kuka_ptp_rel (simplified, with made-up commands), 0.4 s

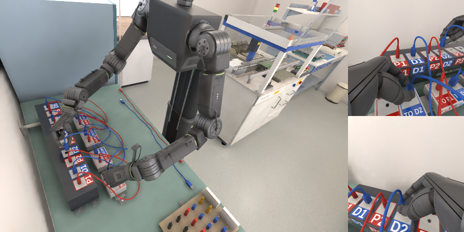R joints 28 10 -43 73 33 -35 48, 573 51 132, 0 68 -73, 100 0 0, 3, tips 13 29 104, 14 51 105, 6 38 53, -8 36 47, -18 35 42. L joints -2 21 1 87 68 -51 -6, 476 214 84, 0 -68 -73, -100 0 0, 5, tips 12 -26 105, 13 -49 106, 5 -38 53, -9 -36 47, -18 -35 43. Torso joints 934. Base. Camera 611 612 743, -56 -53 -64, -77 61 18

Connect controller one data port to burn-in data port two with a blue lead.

R: PTP_REL {A1 -1.81, A2 -2.03, A3 2.10, A4 0.47, A5 -8.46, A6 -1.25, A7 4.58}
R: GRIP(0.0)
L: PTP_REL {A1 0.45, A2 -0.73, A3 0.57, A4 -1.17, A5 -0.63, A6 -0.41, A7 4.51}
L: GRIP(0.0)
